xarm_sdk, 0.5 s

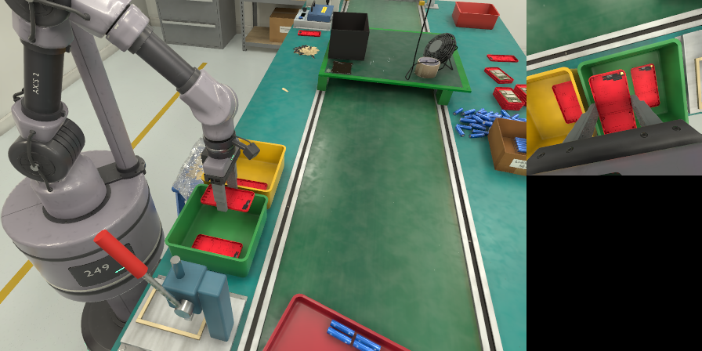R 216 325 118, 0 1 -100, 70 -72 0, 64. Camera 773 115 736, -64 36 -68, 50 87 -1
arm.set_servo_cartesian([216.5, 325.2, 118.4, -179.8, -0.5, 44.3])
arm.set_gripper_position(494)

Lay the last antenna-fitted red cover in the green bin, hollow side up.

arm.set_servo_cartesian([213.5, 315.9, 114.3, -180.2, 0.3, 45.1])
arm.set_gripper_position(420)
